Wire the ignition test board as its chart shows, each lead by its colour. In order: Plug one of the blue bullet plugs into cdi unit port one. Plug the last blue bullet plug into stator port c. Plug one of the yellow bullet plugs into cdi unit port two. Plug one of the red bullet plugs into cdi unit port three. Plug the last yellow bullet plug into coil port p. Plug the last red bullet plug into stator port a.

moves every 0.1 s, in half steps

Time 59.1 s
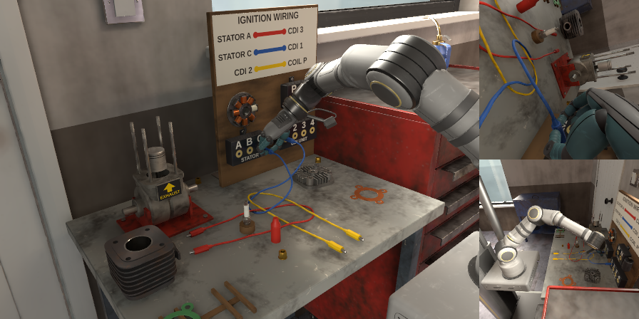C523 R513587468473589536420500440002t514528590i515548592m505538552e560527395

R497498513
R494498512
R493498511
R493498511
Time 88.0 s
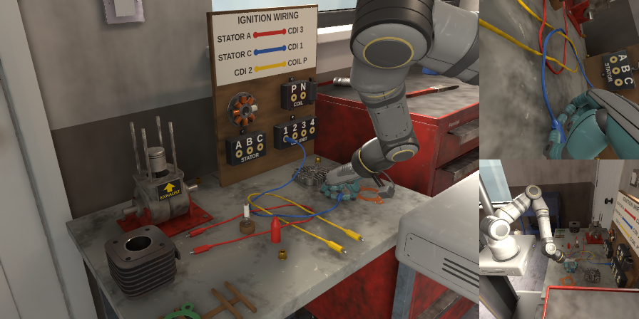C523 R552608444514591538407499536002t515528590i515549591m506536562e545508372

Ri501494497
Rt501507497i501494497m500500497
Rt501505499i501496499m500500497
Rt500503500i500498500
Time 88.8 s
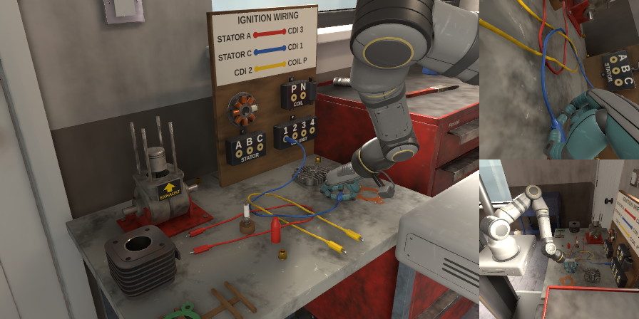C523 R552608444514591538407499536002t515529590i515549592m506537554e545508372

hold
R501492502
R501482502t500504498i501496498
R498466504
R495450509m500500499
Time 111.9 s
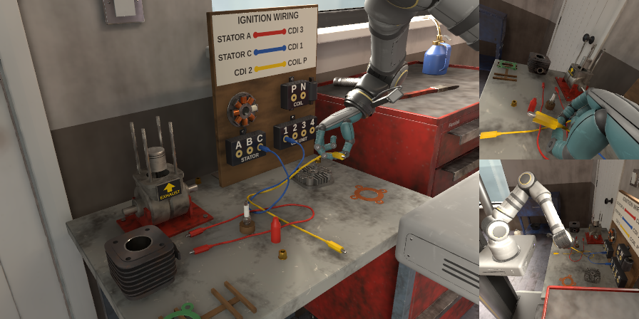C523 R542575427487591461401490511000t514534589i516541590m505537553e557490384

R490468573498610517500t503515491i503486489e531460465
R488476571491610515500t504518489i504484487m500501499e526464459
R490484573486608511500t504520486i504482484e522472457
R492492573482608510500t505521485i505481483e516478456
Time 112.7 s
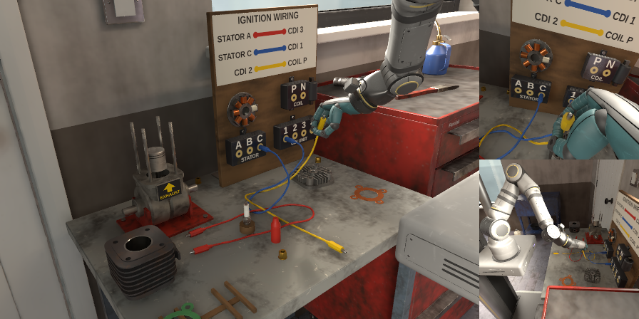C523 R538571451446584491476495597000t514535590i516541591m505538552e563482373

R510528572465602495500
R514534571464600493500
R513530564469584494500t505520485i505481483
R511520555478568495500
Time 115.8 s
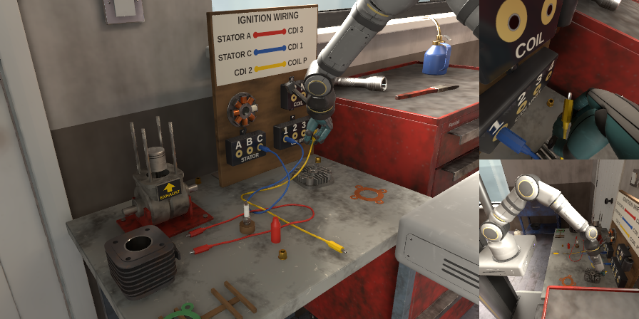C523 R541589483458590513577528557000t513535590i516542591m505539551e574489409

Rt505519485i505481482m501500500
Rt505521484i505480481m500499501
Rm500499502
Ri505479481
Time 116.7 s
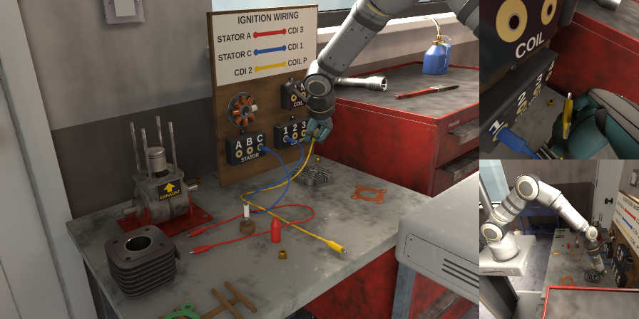C523 R541589483458590513577528557000t514535590i516541592m505538552e574489409

Rt503512492i503489491
Rt502509494i502492493m500501498
Rt502506496i502495495
Rt504513491i504487489
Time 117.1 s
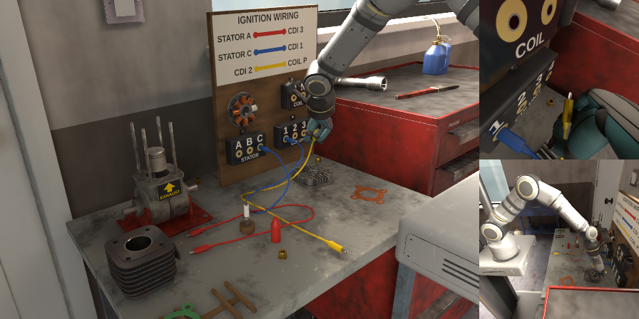C523 R541589483458590513577528557000t513535590i516542591m505539551e574489409

Rt505520484i505480481m500499501
Ri506480481
Rt505521484m500499502
hold
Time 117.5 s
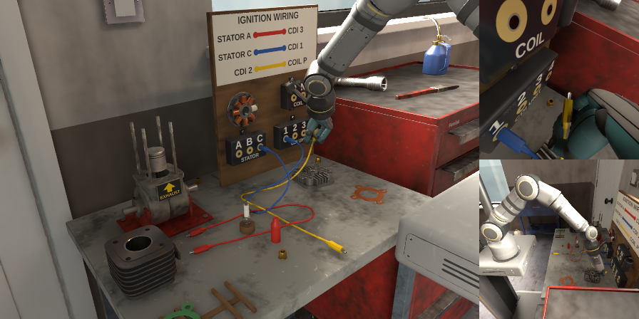C523 R541589483458590513577528557000t513535590i516542591m505538552e574489409

R506496495t505520486i505480483
R520492486t505518487i505481484
R536490471500506500500t504517488i504482485
R552492450500514497500t504517488i504483485
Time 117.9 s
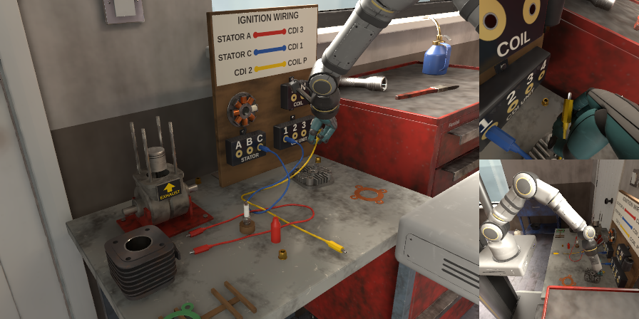C523 R544588480458590514578528556000t513535590i516541592m505538552e575487408

R557496433501530494500t504517489i504484486
R555502425503548487500t504516489
R545508422503562485500i504484487
R533512427503570482500
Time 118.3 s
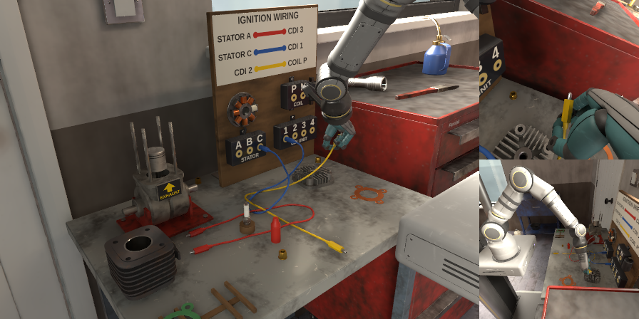C523 R552588469467591524591523536000t513535590i516541592m505538552e573483400

R523516430502574483500t504516490
R513518433500574482500
R505522434498574481500t504515490
R498522434495574481500e447548492
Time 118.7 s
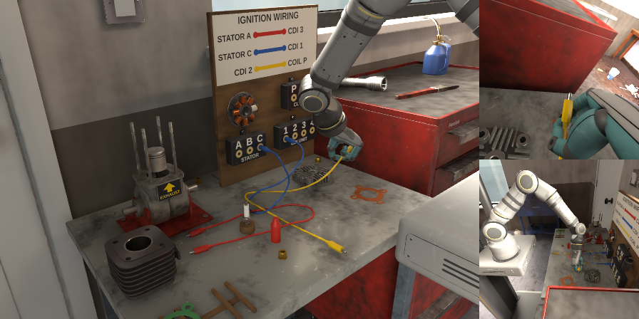C523 R555591458488593534599514496000t513535590i516541592m505538552e566487398

R495526434493574482500i504485487e444556491
R490532434492574484500e434568482
R487544433491570486500e430580477
R484558439493564488500e428592471
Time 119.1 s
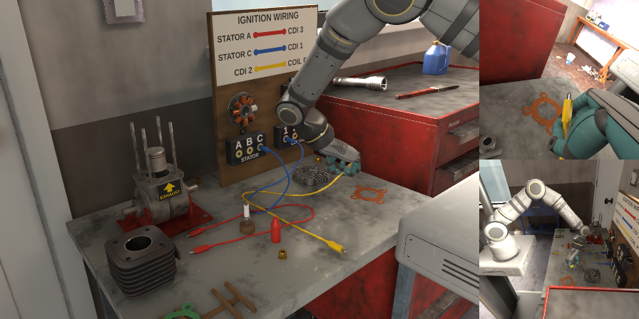C523 R555597447510595530590504457000t513535590i516541592m505538552e557497395

R487564449494550492500e439590472
R491562464e456574481
R495548478t503512493i503488491m500500501e476548489
R498530488t501496504i499504503m500499504
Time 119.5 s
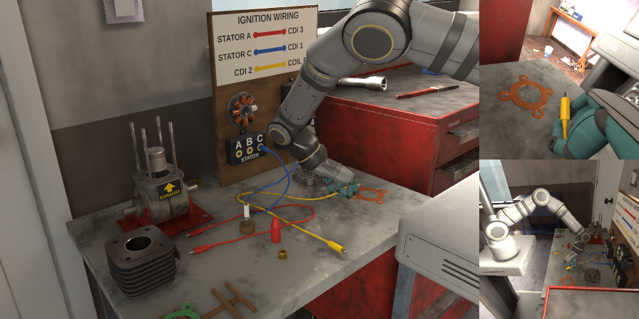C523 R553606441518595526582500442000t513535590i516541592m505538553e549509392

Rt499477509i497526508m500499508
R501504502500500500500t499470508i496533507m500499505
R501500502i497530504m500500503
Rt498479502i499521501m500500504
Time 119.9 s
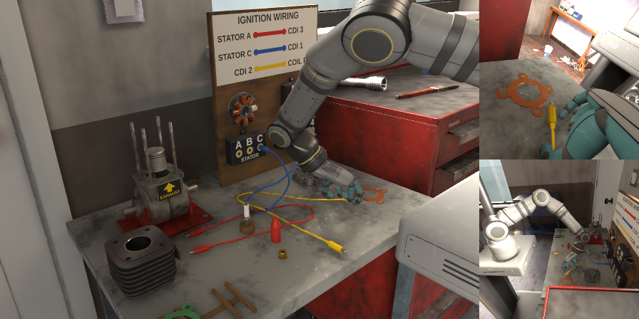C523 R553607441518595526582500442029t513511598i513570599m506537559e548510391

Rt499483500i500514500
R501504502t499485500i500511500
Rt497487499
Rt497491499i500503500
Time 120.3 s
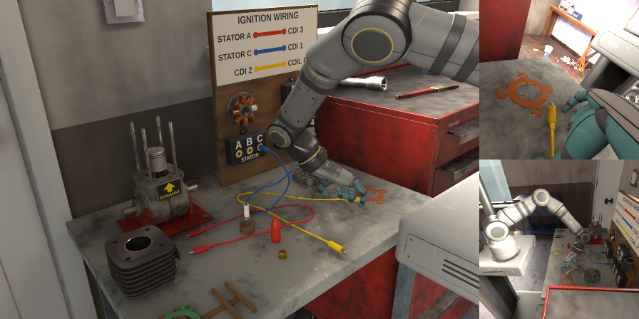C523 R553607441518595526582501442048t514499598i513581599m505537562e548510391

Ri500501500
Rt498498500i500499500
Rt499500500i500498500
Rt499502501i500497501
R501500502t498504501
R500488503501494502500t497506501i500496501e497494484
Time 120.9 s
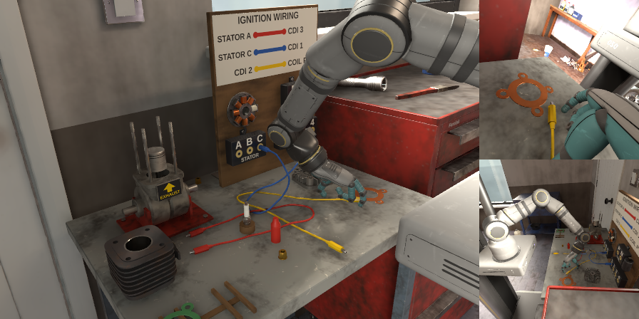C523 R553607441518595526582501442050t513496598i513581600m505537562e548510391

R500474503501488502500t496507500i499495500e495488468
R500472503t499506500e485502450
Rt501503500i500498500e476526442
Rt502501500e471548436
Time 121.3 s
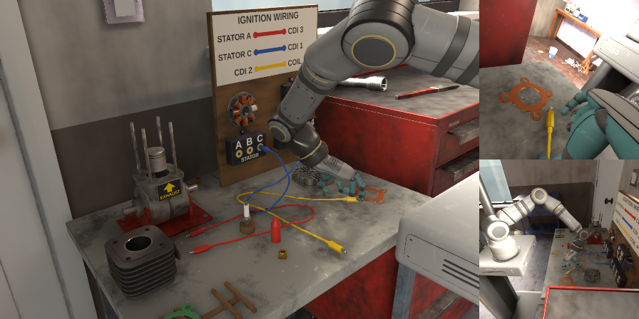C523 R553603441516595527584501446042t511502598i512576600m505537562e546510385

Rt502500500e471564436
Re475574438
R498498501501498502500t501501499i500499498e480578441
R497490503508478504500t501506494i500494492e490554421
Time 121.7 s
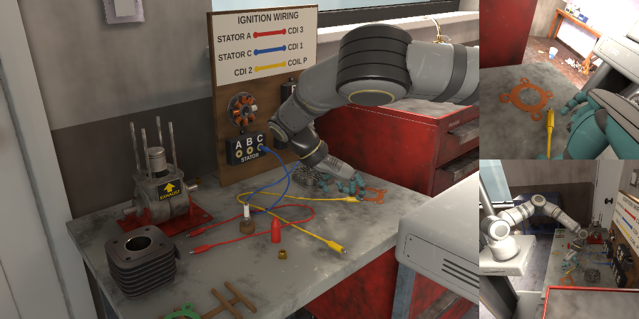C523 R553603441515595527585502447041t513502598i513575599m505537562e542521375

R495480504518448509500t501512492i501489492e501518396
R494472505527420511500t501512493i501489494
R492470509534402511500t501510496i501490498
R490474510539396507500t501510499i501490500
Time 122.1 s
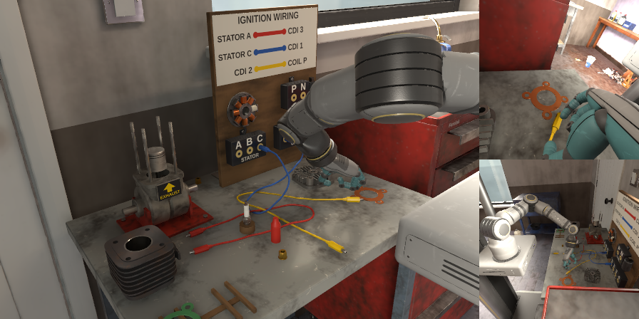C523 R551599443495590543598512486022t514515590i514562592m505537562e543522358

R487480513542394502500t501509500i500495500
R486486514544394497500i500495500
R484490515547396495500t499497500i500498499
R484494515548396492500t499494500i500499500
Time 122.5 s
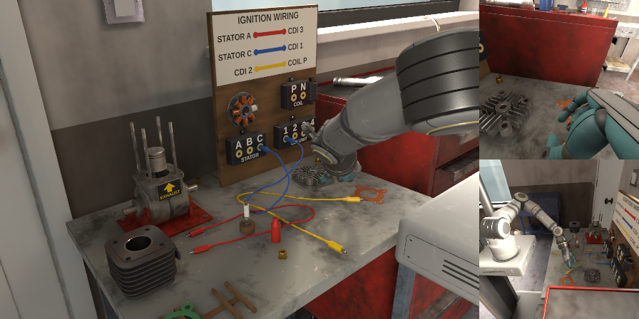C523 R548596445467578553589507544013t514521591i514557591m505537562e549519342

R483496517548396489500t500500499i500498500
R481496515547396485500t501503500
R480498514547398482500e481542524
R479498509546398478500i500498499e479580525
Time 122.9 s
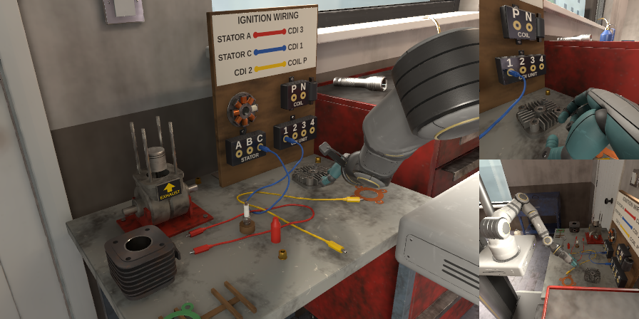C523 R544595448447570549557487581012t514521591i514555592m506537562e549520341

R478500508545398476500t500507498i501492497m500500498e481616521
R478498505543398473500t500502500i500501500m499500500e490640526
R478496502540398470500t500499500i500502501e499650537
R480494498538398467500t500498501m500500501e498630561
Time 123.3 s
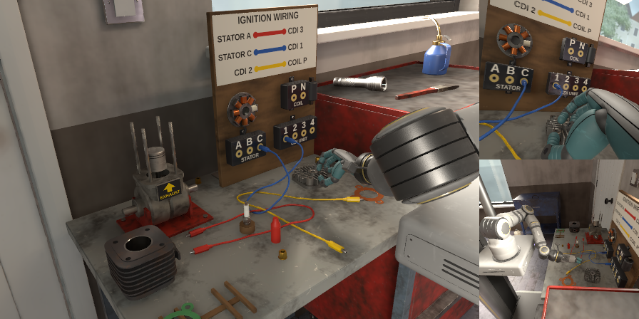C523 R539594448434569530497457590009t514524590i515554591m505536562e547539345

R483492495535398464500e489592591
R487490490532398461500e482552615
R493488488530398458500e481522626
R500488484527396457500e486508625
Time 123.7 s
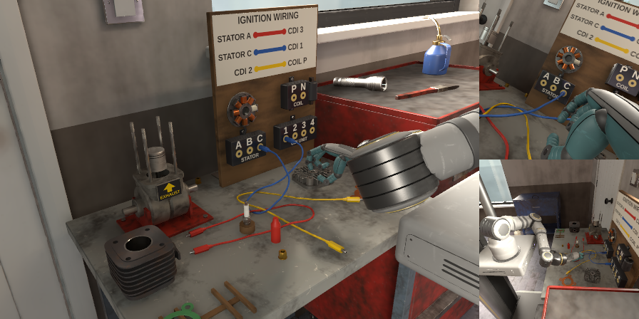C523 R537592445440579508442449563010t514523591i515555592m505536562e545551359

R506486485523396455500e492498620
R511490488519398454500e491466616
R515490490516400453500e488414613
R519490495513400453500e493390606
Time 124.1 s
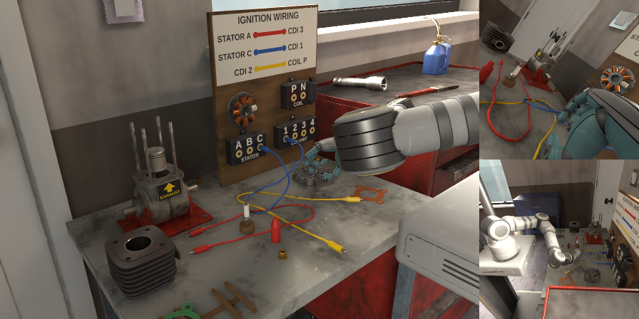C523 R539592442463592490408464515010t514523591i515555592m505536562e543547377

R520490496512398454500e501394587
R524492498508396452500e509422568
R524498498505396452500
R526502500499396452500
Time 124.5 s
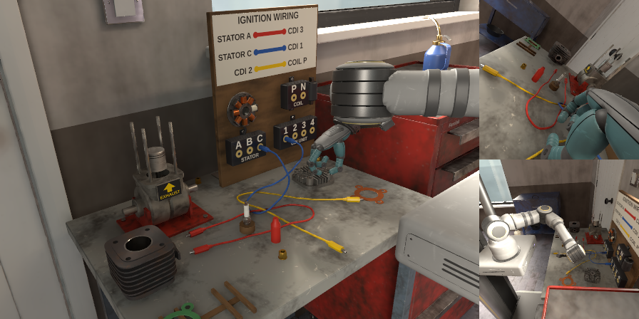C523 R543591441495598483409488461010t514523591i515555592m505536562e544533389

R526506500496394454500e517454546
R527510499490394456500e518450545
R528512500487394462500e520454543
R530516502484394464500e519478539
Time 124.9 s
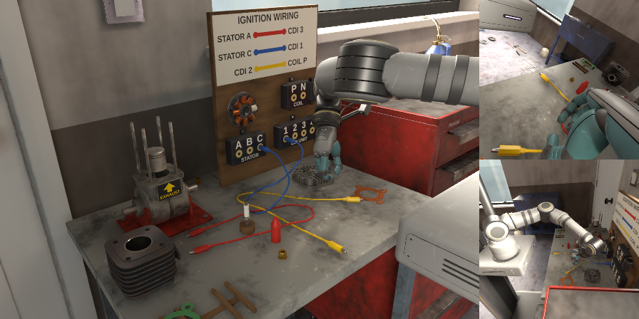C523 R548593441528595484445503417010t514523591i515555592m505536562e546527396

R533524502482398468500e517488537
R531534503484420477500e516496533
R528548503490450485500e512510524
R521544504
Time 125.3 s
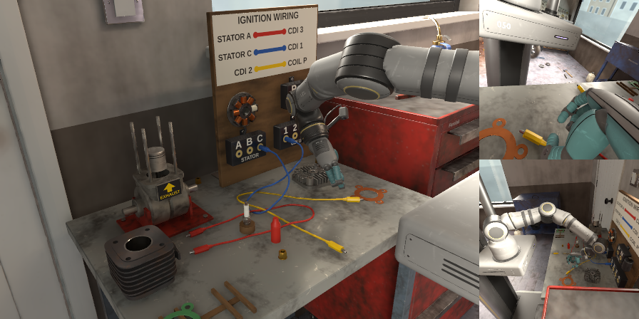C523 R553599441544589492484500401010t514523591i515555592m505536562e549526402

R513532500
R506514501500498500500
hold
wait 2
R504500499
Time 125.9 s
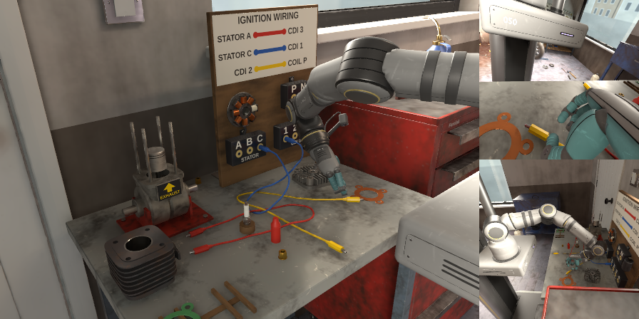C523 R554602441545589493485500401010t514523591i515555592m505536562e549527403

R509502498
R512504498500498500500
R514506499
R514506499
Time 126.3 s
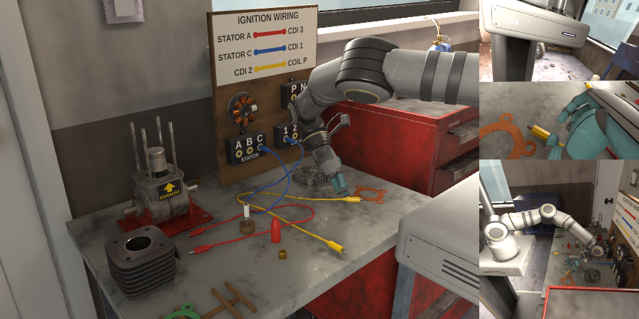C523 R555602441545589493486500401010t514523591i515555592m505536562e549527402

R513508497500498500500
R510510497
R509512498
R507514499
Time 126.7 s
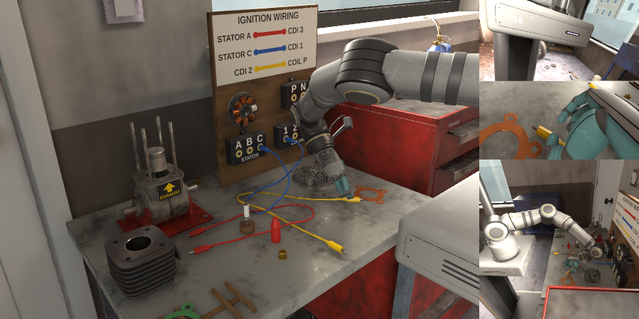C523 R557604441545589494487500401010t514523591i515555592m505536562e549528402

R506514501
R503514500
R503514500
R501516502
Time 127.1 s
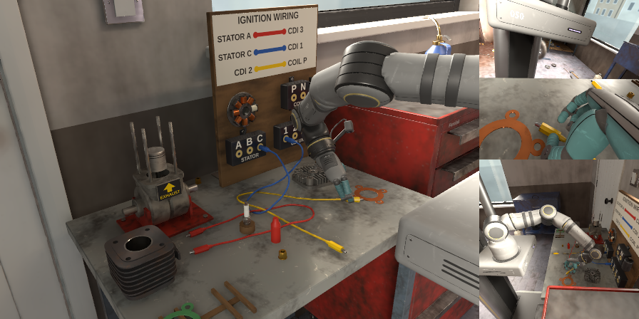C523 R558606441545589494487500401010t514523591i515555592m505536562e549529402

R501516502
R500516500
R500514500
R500514500
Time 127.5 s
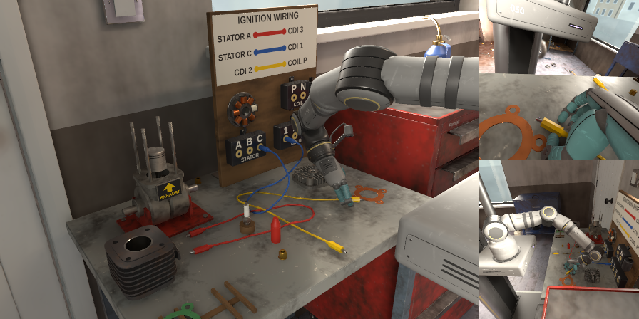C523 R558609440545589494487500401010t515523591i515555592m505536562e549531403

R501516502
R503498500
hold
Ri499500501
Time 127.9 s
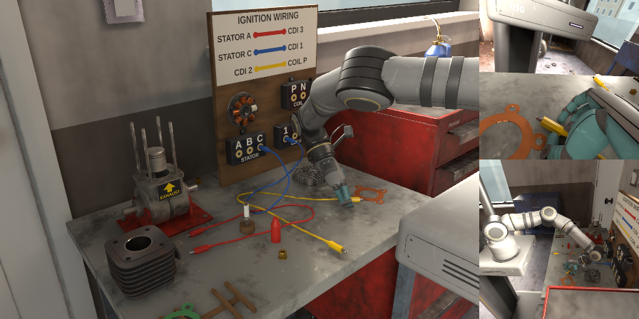C523 R558609441545589494487500401010t515524590i515555591m505536562e549531403

hold
Rt499500500
hold
Rt500505500i501495500
R500500500500498500500
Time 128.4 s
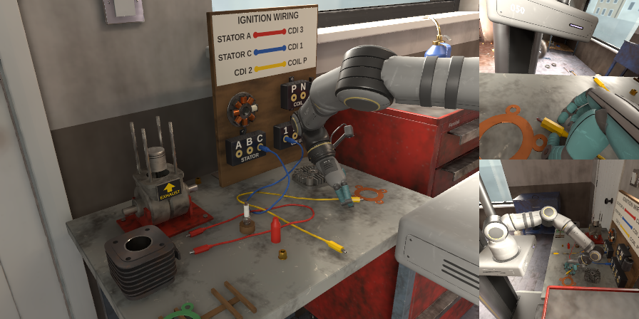C523 R558609440545589494487500401007t514525591i515553592m505536562e549530403

Ri501495500
Ri500495500
Rt500498500i500495500
Rt500501498i500496497m500500499
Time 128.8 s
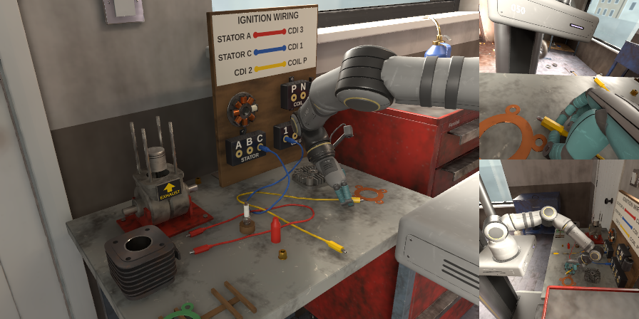C523 R558609440545589494488500401003t515526591i515549592m505536562e549531403

R501500502t501507495i502492494m500500497
Rt501512494i502491493
R501494502t501507497i501495498m500500497
R501488502m500500497
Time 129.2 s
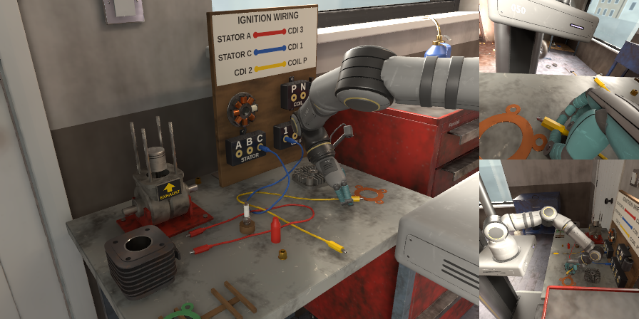C523 R558608441545589494488500401002t514528589i516547590m505537559e549531403

R501476502t501506498
R500464500i501494498m500500497
R500452500
R502444499
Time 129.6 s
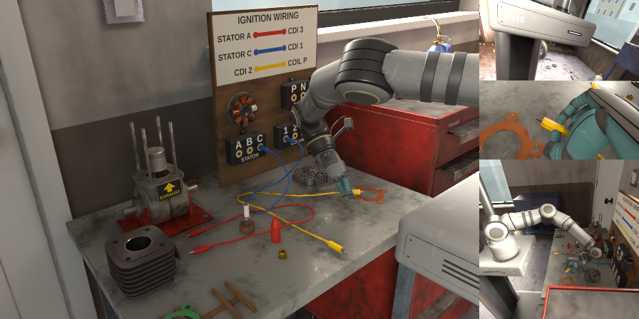C523 R558603441545589494488500401002t515528590i516548592m506537556e549528402

R503448500t501507498i501493497m500500498
R501464502
hold
Rt501507497m500501498
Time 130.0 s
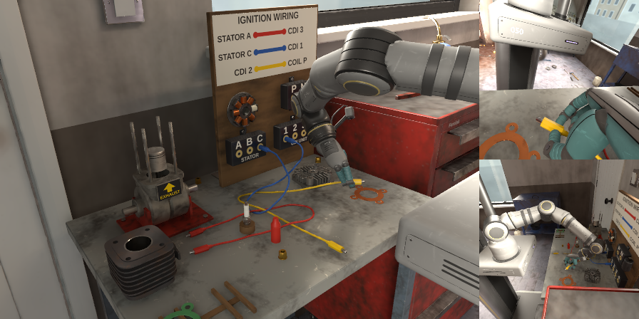C523 R558597441545589494488500401001t515528590i515548592m506537554e549524400

hold
hold
R500484503502512499500t501508497i502492496
R498468507503528500500i502492495e513472516
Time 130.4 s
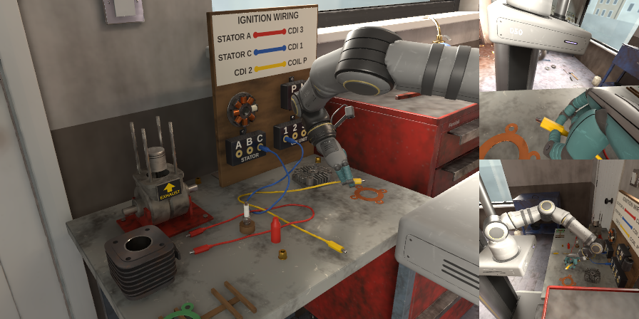C523 R558596441545589493485500401002t515528590i516547592m506538553e549523400

R497452513506556498500e528448531
R498446517507580497500e540434540
R500446523508600494500e543436537
R501448527509610492500
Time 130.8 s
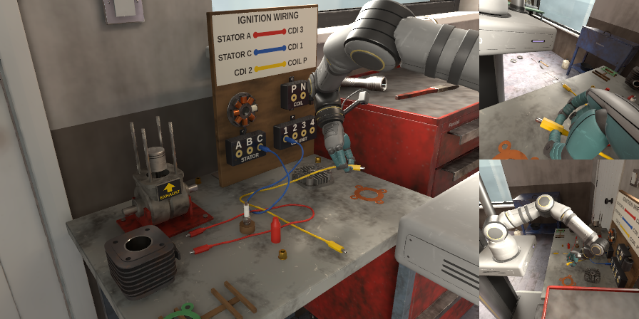C523 R557588443541589479446505416002t514528590i517547592m506538553e554515405

R504454530508614491500
R505460535507614489500t502510495i501491494
R507468538504614489500t502512494i501489493
R509476539501614489500t502513493i500487492
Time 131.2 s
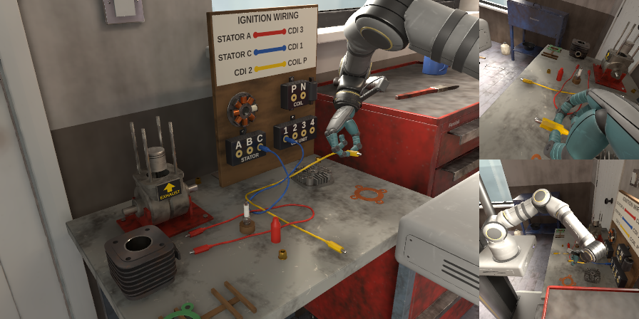C523 R557583447529588462411511457001t514528590i519547591m506538553e559507408

R510482541498616488500t503515492i500486491
R510486541498616488500t503517491i501485490
R507488541496614488500t504518490i502484489e503470482
R506490539496614488500e497472474
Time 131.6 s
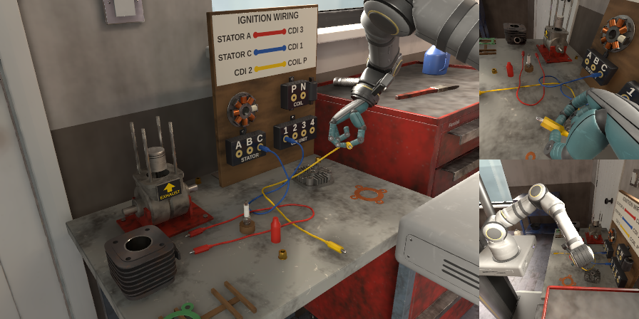C523 R558580454503586449405518525001t514529590i516547591m506538553e561502407

R503492539492614491500e493474467
R500494538491614492500e491472461
R496496537491614495500e489474455
R495498535491614495500e484476449
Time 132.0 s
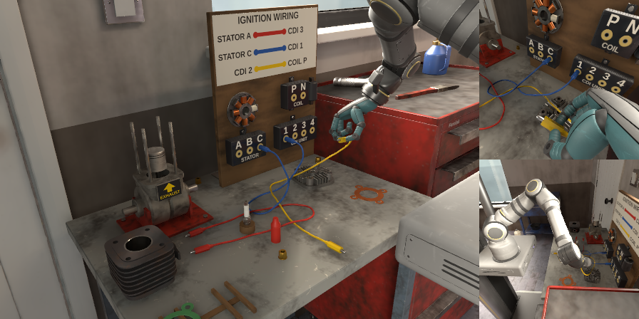C523 R556579460475584452438524575001t515529590i516547591m506538553e560498402

R491500533489616496500e480480441
R490502532489616499500e480484437
R485504533488616502500e478490435
R484506531490610503500e478496435
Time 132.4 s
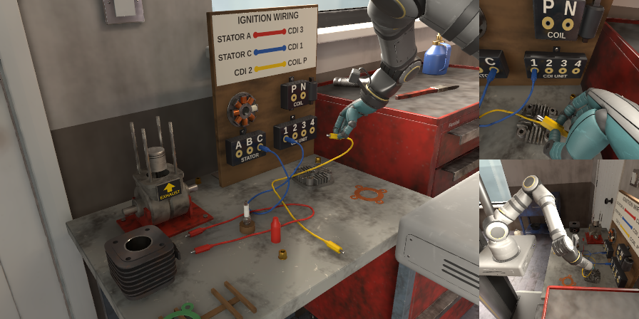C523 R554579465452582468487530595001t515529590i516547591m506538553e557495393

R485504525490592503500e480500447
R488504520494570502500
R490502516495552504500
R492508512497544503500t503515491i503486491e522470495
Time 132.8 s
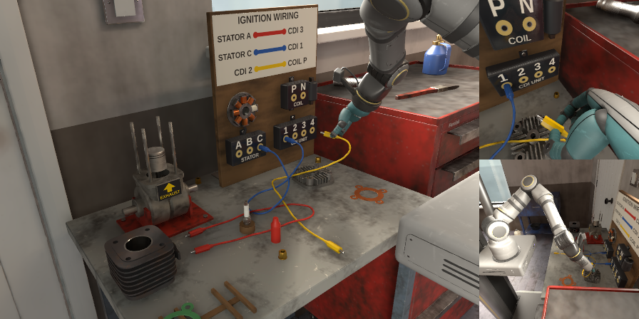C523 R552580469440580490531535588001t515529590i516547591m506538553e554495385

R496516508494538502500t502511494i502490494e583420536
R495510507497530503500t501507496i501493496e638392565
R494502508500522503500t501508496e649404572
R490486513507516502500t501510495i502490494e633434559
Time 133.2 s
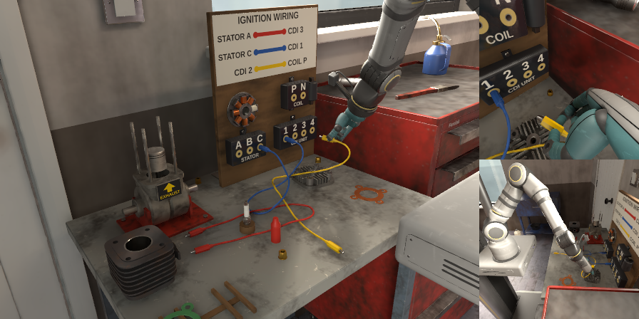C523 R551582470438579498545538581002t516528590i515547592m506538553e570482393

R487492516508516504500e615464559
R487496513504518502500t500508497i501493496e613480563
R491496508497520500500i500492496e596490551
R493494503494520499500t501508497
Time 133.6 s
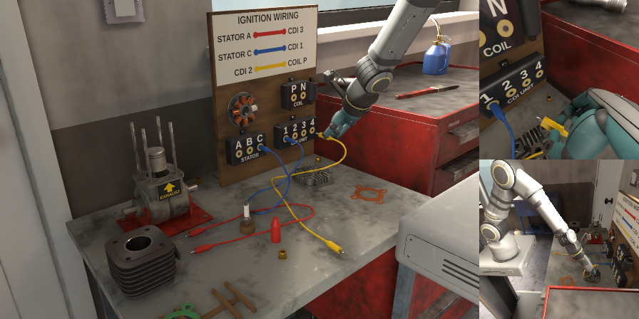C523 R549581473438578506553536577002t515528590i515547592m506538553e588477402

R491496502494518502500
R491502502497518503500
R491504505497518503500
R492504506498518501500
